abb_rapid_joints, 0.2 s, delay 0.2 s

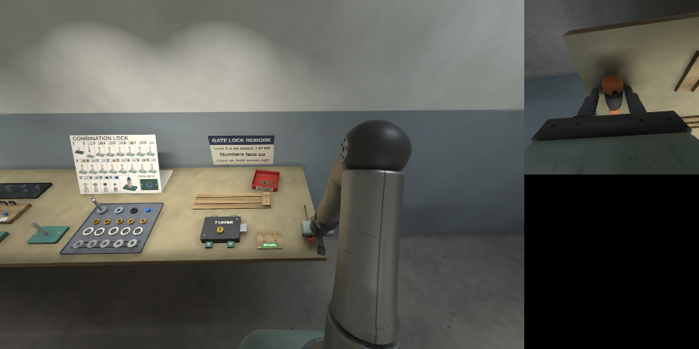R joints 6 35 -2 132 -33 -8 26, 480 -51 19, 34 0 -94, 0 100 0, 48. Torso joints 530. Camera 17 151 750, 76 1 -65, 1 -100 0
MoveAbsJ [6.0,34.8,-2.4,131.9,-32.9,-7.7,25.6], vmax, fine, tool0;
g_MoveTo 47.9;
Set_torso [529.5];

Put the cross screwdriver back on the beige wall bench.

MoveAbsJ [23.6,25.4,17.4,132.4,-34.9,8.3,25.0], vmax, fine, tool0;
